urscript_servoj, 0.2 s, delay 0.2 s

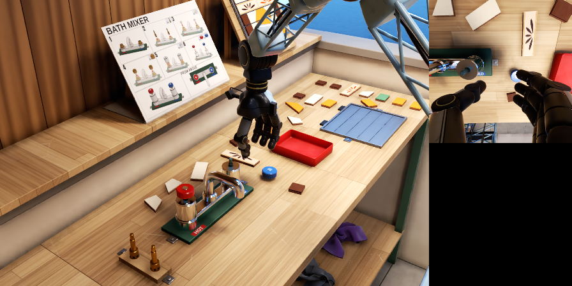R joints 6 40 -19 95 16 47 63, 726 -241 137, 1 -1 -100, -9 -100 1, 59, tips 0 -42 176, 30 40 178, 0 40 178, -30 40 178. Torso joints 574. Camera 110 794 820, 52 -70 -49, -81 -59 -2
servoj([0.1082, 0.6908, -0.3344, 1.6656, 0.2822, 0.8248, 1.0951])
rq_move(156)
set_thumb([0.000, -0.042, 0.176])
set_index([0.030, 0.040, 0.178])
set_middle([0.000, 0.040, 0.178])
set_ring([-0.030, 0.040, 0.178])
set_torso([0.574])

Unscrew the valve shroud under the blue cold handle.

servoj([-0.0706, 0.7093, -0.5170, 1.6457, 0.4237, 0.8997, 1.7678])
rq_move(155)
